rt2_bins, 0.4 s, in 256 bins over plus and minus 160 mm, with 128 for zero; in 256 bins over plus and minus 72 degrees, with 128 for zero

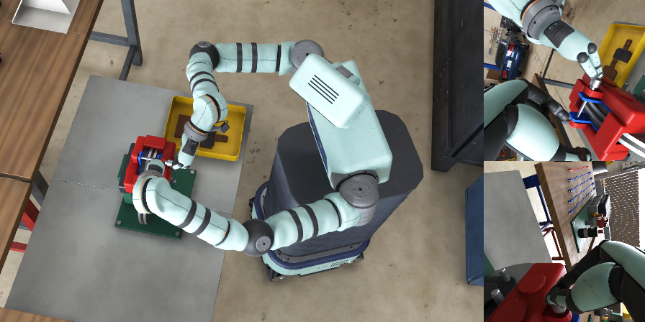R 557 11 301, 46 -19 -87, 40 92 1, 0, tips 15 33 105, 15 38 104, 5 38 53. L 633 73 377, 32 -19 -93, 44 90 -4, 25, tips 13 -13 105, 13 -65 105, 5 -36 62. Base. Camera 622 639 1628, -17 -41 -90, -97 24 7

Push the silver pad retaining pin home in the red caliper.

0 119 131 129 128 128 128 254 127 126 129 127 130 130 128 128 128 132 141 128 128 128 128 153 128 131 128 128 124 128 128 128 128 128 128 128
